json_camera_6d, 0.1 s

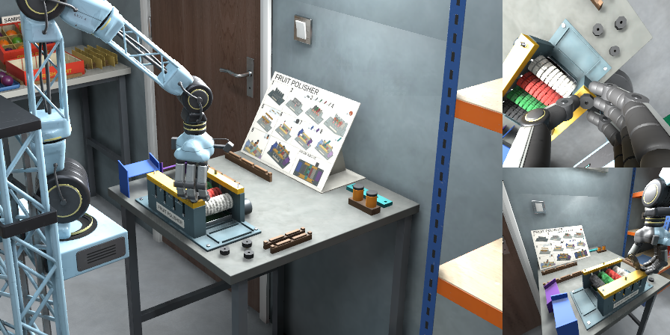R -149 65 2260, 0 92 40, -22 39 -89, 21, tips 0 -22 176, 30 13 176, 0 22 178, -30 13 176. Base. Camera 1104, 0 -92 -40
{"arm": {"position": [-0.149, 0.065, 2.260], "rotation": [0.976, 0.091, -0.197, -0.217, 0.393, -0.894], "gripper": 0.021, "thumb": [0.000, -0.022, 0.176], "index": [0.030, 0.013, 0.176], "middle": [0.000, 0.022, 0.178], "ring": [-0.030, 0.013, 0.176]}, "base": [0.000, 0.000, 0.000]}

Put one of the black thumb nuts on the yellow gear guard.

{"arm": {"position": [-0.148, 0.065, 2.260], "rotation": [0.841, 0.220, -0.495, -0.541, 0.334, -0.771], "gripper": 0.006, "thumb": [0.000, -0.014, 0.173], "index": [0.030, 0.013, 0.176], "middle": [0.000, 0.010, 0.175], "ring": [-0.030, 0.013, 0.176]}, "base": [0.000, 0.000, 0.000]}
